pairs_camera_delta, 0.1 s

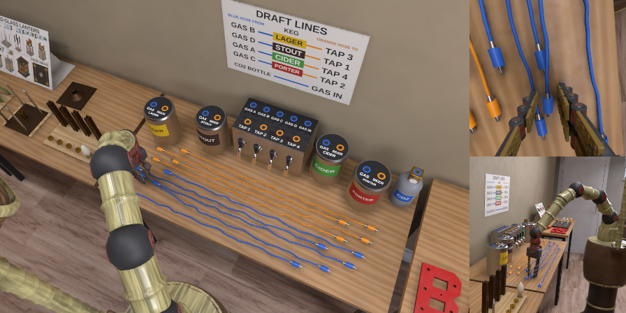R -393 81 1667, 4 51 86, -59 70 -39, 32. Base. Camera 2242, -6 -53 -85

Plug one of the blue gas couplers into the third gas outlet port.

position x=+0 y=+1 z=+1 rotation rx=-0.1 ry=+0.0 rz=+0.0 grip=-32 | base forward=+0 left=+0 turn_left=+0.0
